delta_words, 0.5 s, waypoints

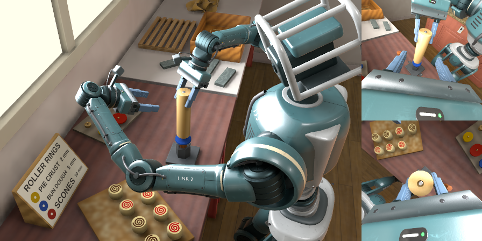R 9 804 1057, -37 89 -27, -60 -1 80, 49. L -100 771 1005, 81 43 41, 45 -1 -89, 75. Base. Camera 1917, 0 65 76, 100 0 0

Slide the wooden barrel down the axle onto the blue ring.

R right 1 down 20 close 12 L right 0 B500500500
